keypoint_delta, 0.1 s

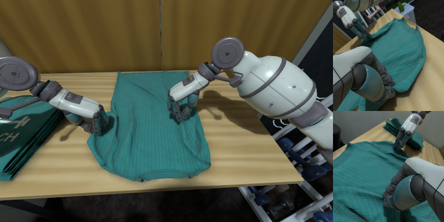R 57 371 354, 1 100 -6, -100 0 -5, 0, tips 20 50 154, 28 65 155, 6 64 155. L -254 391 305, 1 100 3, -100 1 -9, 0, tips 22 -45 154, 30 -63 155, 6 -60 154. Base. Head -3 44. Camera 431, 0 70 72, 100 0 0

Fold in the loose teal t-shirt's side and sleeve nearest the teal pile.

R501498499499501502499501502t504523492i500483493m500493497 L501499500498499500498500500t502477492i499515494m500504498
